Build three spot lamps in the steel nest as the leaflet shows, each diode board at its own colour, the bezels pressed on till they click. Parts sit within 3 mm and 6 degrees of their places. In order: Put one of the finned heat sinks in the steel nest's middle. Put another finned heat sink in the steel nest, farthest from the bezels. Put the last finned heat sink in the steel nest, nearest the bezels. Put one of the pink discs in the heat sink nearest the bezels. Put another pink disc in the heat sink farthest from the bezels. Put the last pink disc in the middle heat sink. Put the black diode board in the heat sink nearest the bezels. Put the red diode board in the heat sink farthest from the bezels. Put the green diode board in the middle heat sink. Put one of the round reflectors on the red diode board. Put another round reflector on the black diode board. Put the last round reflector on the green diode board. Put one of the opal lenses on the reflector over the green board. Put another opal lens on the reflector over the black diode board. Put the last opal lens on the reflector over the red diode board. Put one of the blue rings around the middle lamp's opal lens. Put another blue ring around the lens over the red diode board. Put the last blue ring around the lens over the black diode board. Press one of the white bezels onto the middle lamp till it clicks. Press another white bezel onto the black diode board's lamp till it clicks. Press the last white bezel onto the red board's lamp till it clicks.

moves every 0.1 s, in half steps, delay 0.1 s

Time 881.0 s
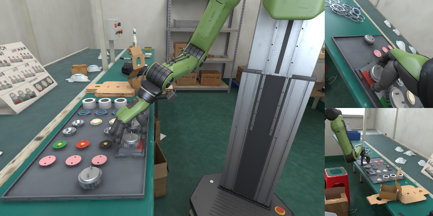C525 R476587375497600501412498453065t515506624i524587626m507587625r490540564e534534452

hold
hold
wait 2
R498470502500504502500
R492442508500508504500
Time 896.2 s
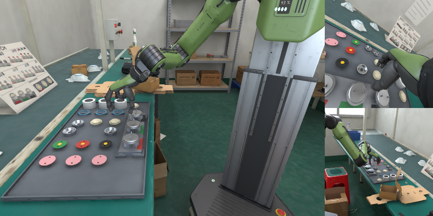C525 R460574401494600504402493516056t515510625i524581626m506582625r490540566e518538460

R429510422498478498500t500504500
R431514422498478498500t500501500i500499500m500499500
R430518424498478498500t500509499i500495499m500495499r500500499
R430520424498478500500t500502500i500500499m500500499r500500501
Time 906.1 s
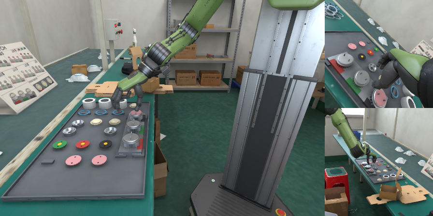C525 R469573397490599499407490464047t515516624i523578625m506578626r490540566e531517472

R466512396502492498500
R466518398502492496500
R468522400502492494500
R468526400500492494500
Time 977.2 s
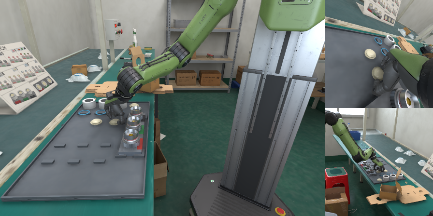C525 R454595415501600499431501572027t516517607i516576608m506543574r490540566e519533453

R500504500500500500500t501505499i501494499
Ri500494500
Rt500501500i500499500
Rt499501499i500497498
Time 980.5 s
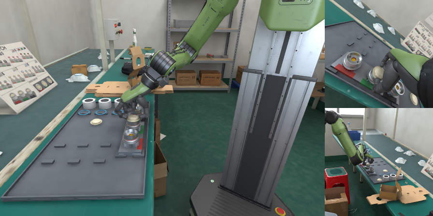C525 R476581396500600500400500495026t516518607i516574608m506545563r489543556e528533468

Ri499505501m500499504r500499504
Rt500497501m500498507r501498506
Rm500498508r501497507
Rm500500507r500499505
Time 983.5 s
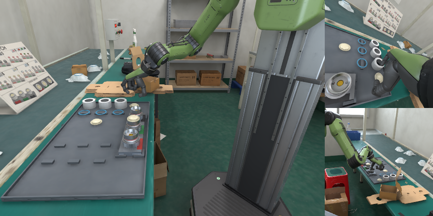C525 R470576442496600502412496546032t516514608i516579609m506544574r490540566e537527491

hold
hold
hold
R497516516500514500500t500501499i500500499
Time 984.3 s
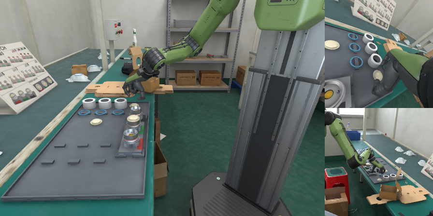C525 R469584450498600502425497566031t516515607i516579608m506544574r490540566e537528489

R494534538500532500500
R497520522500518500500
hold
hold
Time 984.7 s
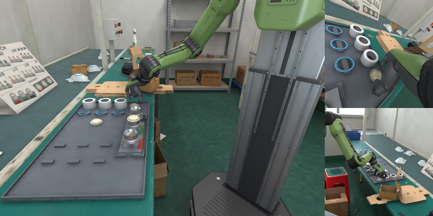C525 R468589455498600502435497576031t516515607i516579608m506544574r490540566e537530487

R502498502
R500500502500500500500
R500510500
R500522500498502498500
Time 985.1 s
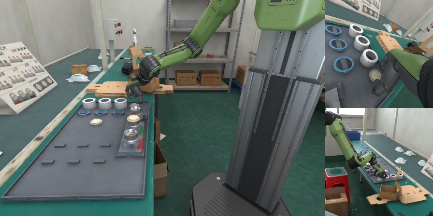C525 R468590455498600502435498576031t516515607i516579608m506544574r490540566e537530487

R500526500496502498500
R500522500t500503499i500496499
R500516500t501505499i501495499
R500508500i501495500
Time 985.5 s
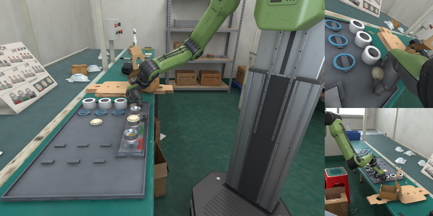C525 R468595455500600500436500577027t516518606i516576607m506544574r490540566e538531486

R500504500500500500500t501505500i501495500
Ri500495500
Rt500499500i500499500
Rt499501499i500497499m500500499r500500499
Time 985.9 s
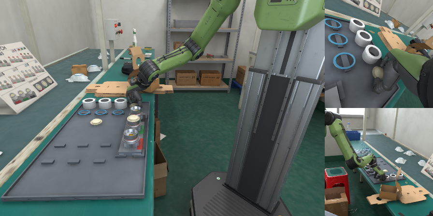C525 R468595455500600500436500577023t517520607i516573608m506544574r490540566e538531486

R500498498500498500500t500503499i501497499m500500497r500500497
R503476490502492500500i501496499
R505454478504486502500t500503499i500497499m500500497r500500497
R506448466502476502500t500504499i500496499m500500497r500500497
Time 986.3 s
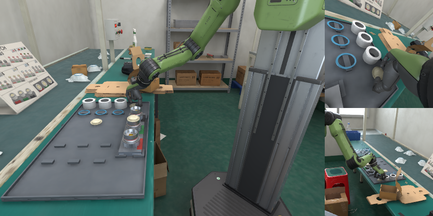C525 R469592454500600501433499574019t517522606i517570606m506544571r490540563e538531486

R506460466500476500500t501503501i500496502m500500503r500500503
R505482480t501503501i500497502
R502496492500496500500t501503501i500497501
Rt500503500i500495500
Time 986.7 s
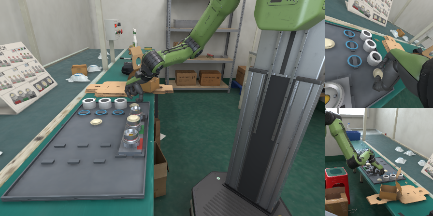C525 R470585448499600501424499565013t517526606i517566608m506543574r490540566e538529488

Rt500503500i501495500
Rt500503500i501495500
Rt500503500i501495500
Rt500503500i500495500
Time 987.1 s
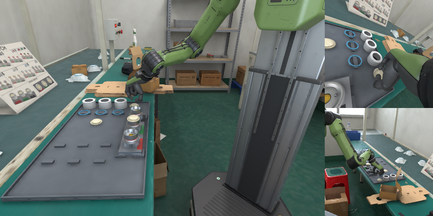C525 R470585448499600501424499565006t517530606i519560608m506544574r490540566e538529488

Rt500503500i500495500
Rt500504500i500495500
Rt500504500i501495500
Rt500504500i500496500
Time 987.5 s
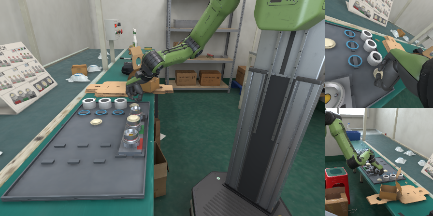C525 R470585448499600501424499565000t517535607i519554608m506544574r490540566e538529488

R500500502t500499500i499506500
R497506512500508500500t500489501i498517499
R496516526502514500500t499482500i497523499
R494520530502518502500t498482501i497519500
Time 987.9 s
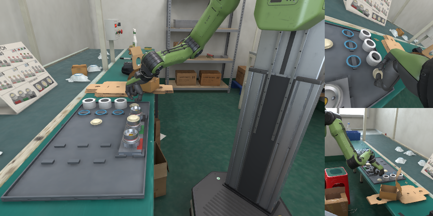C525 R469587451499600502428498569014t517526607i517568608m506544574r490540566e538529488

R494518528502516502500
R497510518502510502500
hold
Ri500501500
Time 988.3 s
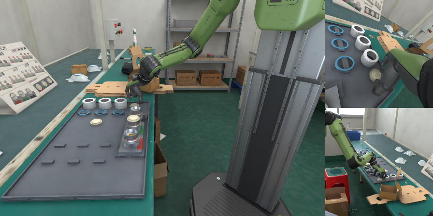C525 R468589455498600502433497574030t515515608i516578608m506544574r490540566e537529488

R500498500500500500500
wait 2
R500512498498500498500
R500524498
R500528500496500498500
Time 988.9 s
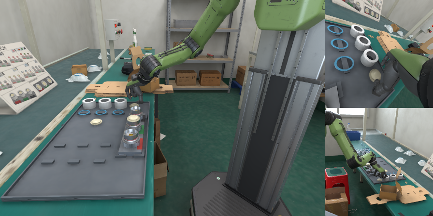C525 R468591455499600502433498574031t515515608i516579608m506544574r490540566e538530487

R500522500t501503499i501496500
R500516500498500498500t501504498i501495499
R500508500t501504499
R500504500t501505500i500495500
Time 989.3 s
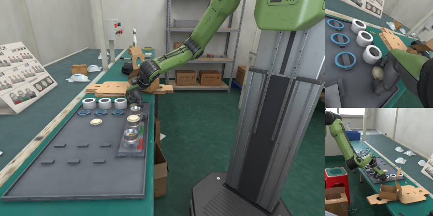C525 R468595455500600500433500574026t516518607i517575608m506544574r490540566e538531486

Ri500495500
Rt500501500i499500500
Rt500501499i501498499
R500496498t500504498i501495498m500500497r500500497
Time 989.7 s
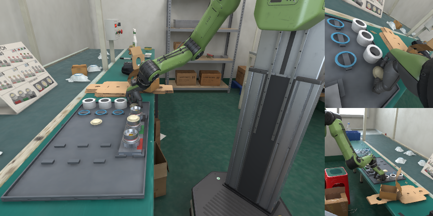C525 R468595455500600500433500574024t517520607i516574608m506544574r490540566e538531486

R502468492502494502500t500505498i501493498
R505440480504488504500m500500497r500500497
R508434464504476502500t500507498i501492498m500500497r500500497
R509444450502466500500m500500497
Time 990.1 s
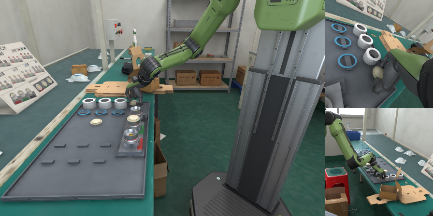C525 R469587452498600501429498570024t517520607i516574608m506544571r490540563e537529489

R509460444500462498500m500500497r500500497
R509470442498462498500m500500497r500501497
R511478443498462498500
R511484443498462498500m500500497r500501497
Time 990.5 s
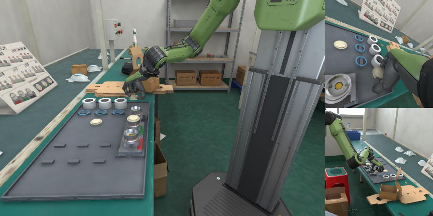C525 R471579440499600501412498548024t517520607i517573608m506544567r490541559e538529488

R511490443498462498500
R511492443500462498500m500500497r500501498
R512496441500462500500
R509500442500462500500
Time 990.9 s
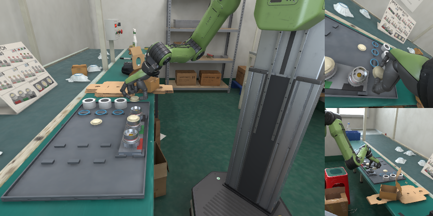C525 R473576429500600501402500522024t517520607i517573608m506544564r490542556e540533484

R511510449500466500500m500501499r500501500
R509518458498472500500
R506514474498484500500
hold
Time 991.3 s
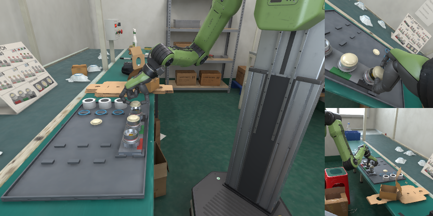C525 R475579419500600501400500499024t517520607i517573608m506545562r490543556e544537479

hold
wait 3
R502502500
hold
hold
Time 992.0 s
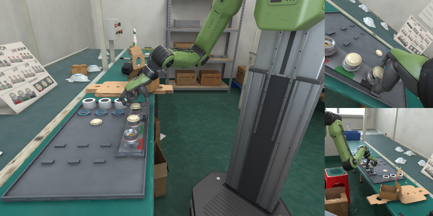C525 R475579418500600500400500498024t517520607i517573608m506545562r490543556e544537479

hold
R500502500
R500504500
R500508500
R500510500t500505499i501494498
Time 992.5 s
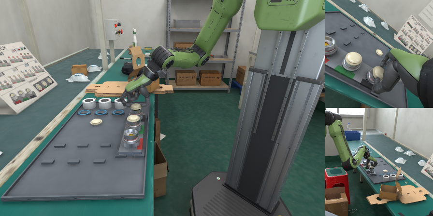C525 R475580418500600500400500498024t517520607i517573608m506545562r490543556e544537479

R500508500500500500500t500502500i500498500
R500502498t500499500i500501500
Rt499498500i500502500
Rt499496501i500504500
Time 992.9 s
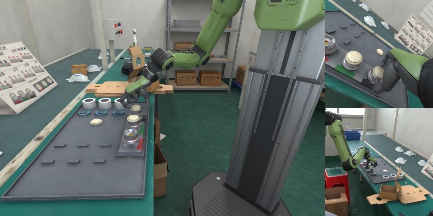C525 R475581418500600500400500498026t516519607i517574608m506545562r490543556e545537479

Ri499506501m500499503r500499503
Rt500497501i499504501m500499506r500499505
Rm500500507r500499505
Rm500500506r500499505
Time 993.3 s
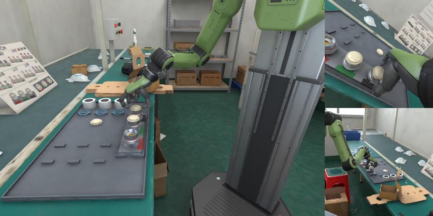C525 R475581418500600500400500498031t516515608i516579609m506544568r490542561e545537479

R500500500m500500506r500499504
Rr500498504
hold
Rm500500501
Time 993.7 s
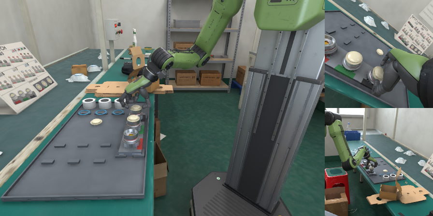C525 R475581418500600500400500498032t516515608i516579609m506544574r490540565e544537479

R498494500i500499499
R488470497502500504500
R472448494504502506500
R438456492506506506500
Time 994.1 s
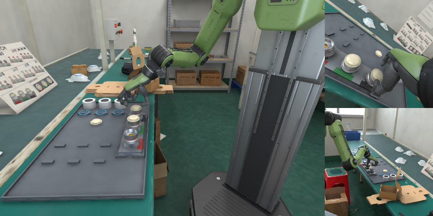C525 R472575418498600501400498498031t516515608i516578608m506544574r490540566e541537478

R406478490506508506500
R390508489504510502500
R390528491500510500500
R394544492498510498500
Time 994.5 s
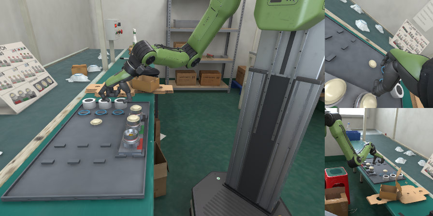C525 R451576415496600504400496505031t516515608i516578608m506544574r490540566e529537466

R404554494496508498500
R430560496494506498500
R458556501496504498500
R484534503
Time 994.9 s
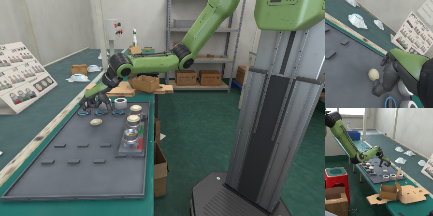C525 R436588414499600501400499510031t516515608i516578608m506544574r490540566e522535454

R496512504
hold
hold
hold
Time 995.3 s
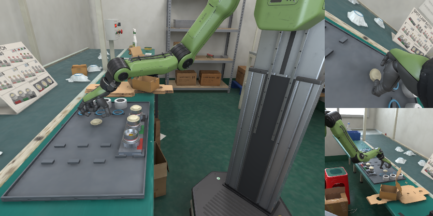C525 R435589414499600501400499510031t516515608i516578608m506544574r490540566e521535454

hold
R500512500498500500500
R500522500
R500526500498500498500
R500524500t500503498i500496499
